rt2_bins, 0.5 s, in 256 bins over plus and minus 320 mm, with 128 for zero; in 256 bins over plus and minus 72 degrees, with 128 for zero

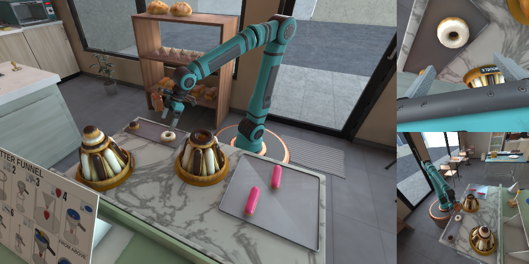R 531 -324 890, 34 -27 -90, 63 78 1, 110. Camera 1161 155 1444, -70 -35 -62, -44 90 0

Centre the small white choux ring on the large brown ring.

0 127 126 116 128 128 128 0
